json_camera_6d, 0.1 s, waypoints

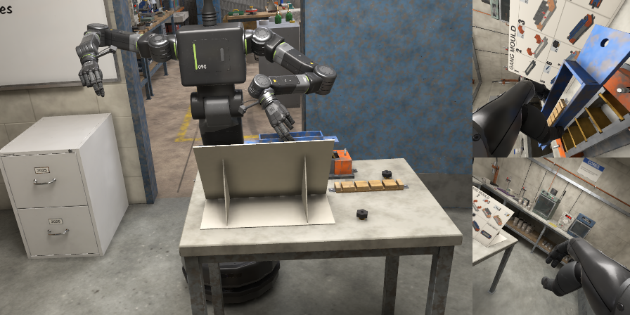R -510 -246 1694, 31 95 0, 10 -3 -99, 27, tips 14 26 125, 23 68 126, 6 67 125, -10 40 66, -21 39 59. L 194 -73 1632, 63 72 29, 3 -40 92, 53, tips 16 -13 125, 24 -81 126, 6 -81 125, -10 -43 56, -22 -42 51. Base. Camera 765, -7 -91 -40
{"right": {"position": [-0.510, -0.246, 1.694], "rotation": [0.945, -0.309, 0.107, 0.103, -0.030, -0.994], "gripper": 0.027, "thumb": [0.014, 0.026, 0.125], "index": [0.023, 0.068, 0.126], "middle": [0.006, 0.067, 0.125], "ring": [-0.010, 0.040, 0.066], "little": [-0.021, 0.039, 0.059]}, "left": {"position": [0.194, -0.073, 1.632], "rotation": [-0.776, 0.571, 0.267, 0.025, -0.395, 0.918], "gripper": 0.053, "thumb": [0.016, -0.013, 0.125], "index": [0.024, -0.081, 0.126], "middle": [0.006, -0.081, 0.125], "ring": [-0.010, -0.043, 0.056], "little": [-0.022, -0.042, 0.051]}, "base": [0.000, 0.000, 0.000]}

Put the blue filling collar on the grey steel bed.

{"right": {"position": [-0.510, -0.247, 1.694], "rotation": [0.944, -0.312, 0.105, 0.101, -0.030, -0.994], "gripper": 0.027, "thumb": [0.015, 0.026, 0.125], "index": [0.023, 0.068, 0.125], "middle": [0.005, 0.067, 0.125], "ring": [-0.010, 0.040, 0.065], "little": [-0.021, 0.039, 0.059]}, "left": {"position": [0.233, -0.079, 1.654], "rotation": [-0.776, 0.568, 0.274, 0.027, -0.405, 0.914], "gripper": 0.038, "thumb": [0.015, -0.041, 0.119], "index": [0.023, -0.067, 0.123], "middle": [0.006, -0.067, 0.122], "ring": [-0.011, -0.042, 0.056], "little": [-0.022, -0.042, 0.051]}, "base": [0.000, -0.001, 0.000]}
